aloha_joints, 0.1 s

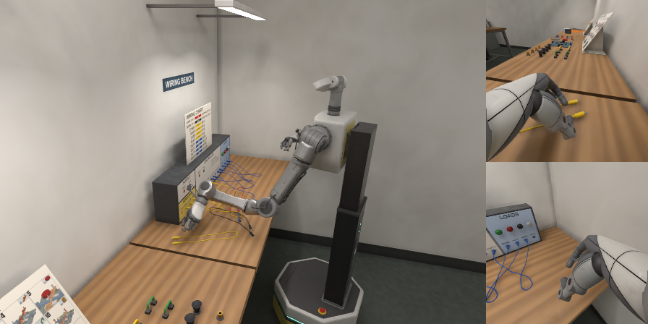R joints -19 54 -1 136 25 -55 86, 483 -398 184, 34 50 -80, 82 -57 0, 12, tips 16 31 122, 18 71 123, 7 47 80, -11 44 71. L joints 16 25 1 76 -26 -92 139, 572 632 54, 45 40 -80, 66 -75 0, 13, tips 16 -31 122, 18 -71 123, 6 -47 80, -11 -43 71. Torso joints 804. Base. Camera -323 1605 932, 46 -81 -37, -86 -50 2
[0.283, 0.434, 0.025, 1.324, -0.456, -1.608, 2.432, 0.12, 0.016, -0.031, 0.122, 0.018, -0.071, 0.123, 0.006, -0.047, 0.080, -0.011, -0.043, 0.071, -0.330, 0.950, -0.026, 2.376, 0.444, -0.968, 1.503, 0.12, 0.016, 0.031, 0.122, 0.018, 0.071, 0.123, 0.007, 0.047, 0.080, -0.011, 0.044, 0.071, 0.804, 0.000, 0.000, 0.000]

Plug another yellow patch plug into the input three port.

[0.292, 0.421, 0.022, 1.270, -0.471, -1.588, 2.471, 0.11, 0.016, -0.030, 0.122, 0.018, -0.070, 0.123, 0.006, -0.048, 0.080, -0.011, -0.043, 0.071, -0.331, 0.950, -0.025, 2.376, 0.445, -0.967, 1.502, 0.12, 0.017, 0.031, 0.122, 0.018, 0.072, 0.123, 0.007, 0.047, 0.080, -0.011, 0.044, 0.071, 0.804, 0.000, 0.000, 0.000]
